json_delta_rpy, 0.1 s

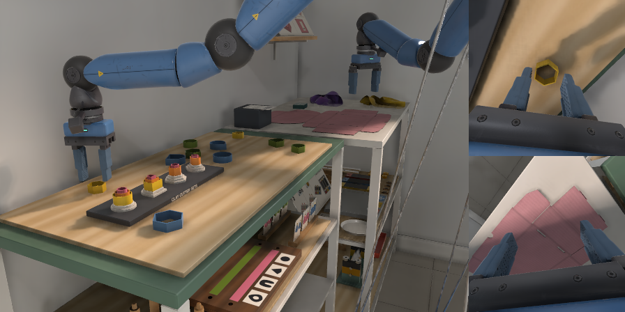R 591 -276 152, 0 0 -100, 0 100 0, 94. L 420 684 49, 0 0 -100, 54 84 0, 44. Base. Camera -490 789 335, 86 -43 -28, -45 -89 -2

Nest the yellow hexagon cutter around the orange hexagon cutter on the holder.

{"left": {"position": {"x": 0.0, "y": -0.1, "z": -4.6}}}
